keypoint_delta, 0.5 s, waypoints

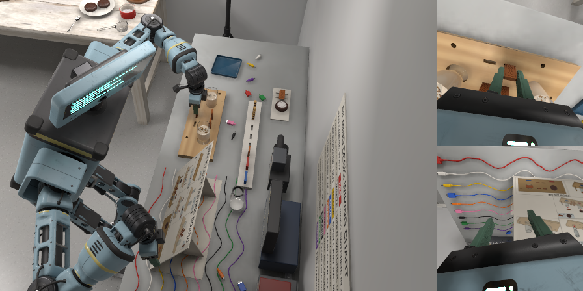R -163 1257 517, 13 99 0, -11 1 99, 72. L -63 1425 1252, -1 100 0, 15 0 99, 26. Base. Camera 1492, 2 80 59, 100 -2 0

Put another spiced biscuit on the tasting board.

R500500500 L500508500499501495500500504 B500500500
